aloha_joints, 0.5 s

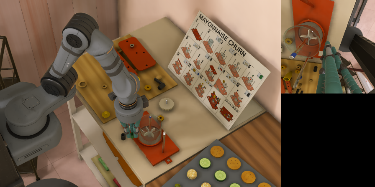R joints -10 65 16 135 -1 31 -33, 384 -182 894, 7 0 -100, -58 -82 -4, 16. Torso joints 733. Base. Camera -110 -977 2265, 35 53 -77, 83 -55 0
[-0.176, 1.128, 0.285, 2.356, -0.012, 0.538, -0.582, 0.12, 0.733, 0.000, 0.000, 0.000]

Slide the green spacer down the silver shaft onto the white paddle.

[-0.117, 1.029, 0.064, 2.179, -0.198, 1.007, -0.609, 0.09, 0.733, 0.000, 0.000, 0.000]
